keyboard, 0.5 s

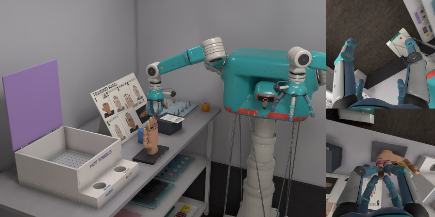R -36 725 1812, 0 100 -5, -86 -2 -50, 19, tips 0 -16 123, 16 0 123, 0 16 123, -16 0 123. L 494 572 1452, 0 100 0, -93 0 36, 126, tips 0 73 123, 73 0 123, 0 -73 123, -73 0 123. Base. Camera 921, 0 36 93, 100 0 0

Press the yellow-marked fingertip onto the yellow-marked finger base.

R> d3 r83 w13 ring -1 0 0
